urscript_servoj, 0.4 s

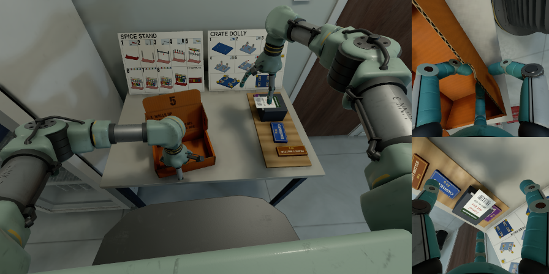R joints 91 25 -101 43 129 -100 41, 662 -292 209, -1 0 -100, 99 12 -1, 141, tips 0 -80 147, 67 39 148, -68 39 148. L joints 68 23 -99 102 93 -94 121, 423 64 38, 0 0 -100, -99 -16 0, 29, tips 0 22 133, 19 -11 133, -19 -11 133. Torso joints 497. Base. Head -6 54. Camera 101 -8 682, 58 -6 -81, -10 -99 0
servoj([1.5809, 0.4366, -1.7695, 0.7454, 2.2553, -1.7401, 0.7092]) # right
rq_move(1) # right
set_thumb([0.000, -0.080, 0.147]) # right
set_index([0.067, 0.039, 0.148]) # right
set_middle([-0.068, 0.039, 0.148]) # right
servoj([1.1799, 0.3937, -1.7220, 1.7839, 1.6312, -1.6361, 2.1150]) # left
rq_move(203) # left
set_thumb([0.000, 0.022, 0.133]) # left
set_index([0.019, -0.011, 0.133]) # left
set_middle([-0.019, -0.011, 0.133]) # left
set_torso([0.497])
set_base([0.000, 0.000, 0.0000])
set_head([-0.1033, 0.9421])

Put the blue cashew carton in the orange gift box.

servoj([1.5855, 0.4749, -1.7732, 0.8218, 2.2404, -1.7230, 0.7221]) # right
rq_move(7) # right
set_thumb([0.000, -0.074, 0.147]) # right
set_index([0.065, 0.037, 0.147]) # right
set_middle([-0.065, 0.038, 0.147]) # right
rq_move(215) # left
set_thumb([0.000, 0.017, 0.133]) # left
set_index([0.016, -0.009, 0.133]) # left
set_middle([-0.016, -0.009, 0.132]) # left
